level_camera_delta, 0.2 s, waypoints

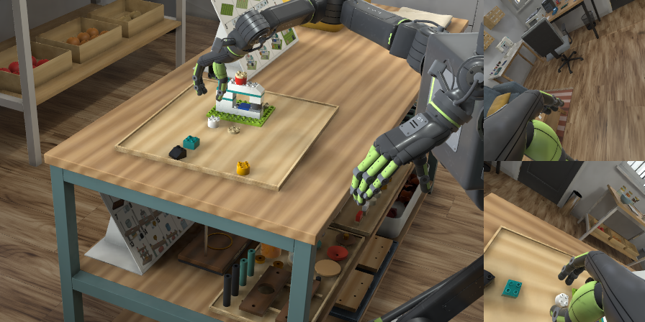R -44 778 1744, -3 100 -2, -77 -1 64, 40, tips 15 20 124, 24 75 126, 6 74 125, -10 40 66, -22 39 60. L 269 619 1040, 0 100 0, 98 0 19, 96, tips 15 12 123, 21 -106 124, 4 -106 125, -13 -107 122, -28 -104 102. Base. Camera 912, 2 49 87, 100 -4 0

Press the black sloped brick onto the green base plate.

R447519420501512498501t500499500i500500500m500501500r500500500l501500501 L500500500500500500500 B500500500
